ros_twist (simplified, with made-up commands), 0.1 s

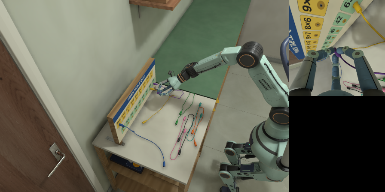R 649 59 159, 66 49 -57, -65 -1 -76, 10, tips 0 -16 146, 11 1 144, -12 2 144. Base. Camera 259 963 1198, 33 -59 -73, -90 -43 -6

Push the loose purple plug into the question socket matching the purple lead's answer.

twist: {linear: {x: 0.033, y: -0.087, z: 0.078}, angular: {x: 0.17, y: 0.16, z: -0.68}}
gripper: {position: 0.000}
thumb: {thumb_x: 0.000, thumb_y: 0.000, thumb_z: 0.000}
index: {index_x: 0.000, index_y: 0.000, index_z: 0.000}
middle: {middle_x: 0.000, middle_y: 0.000, middle_z: 0.000}
cmd_vel: {linear: {x: 0.000, y: 0.000}, angular: {z: 0.00}}
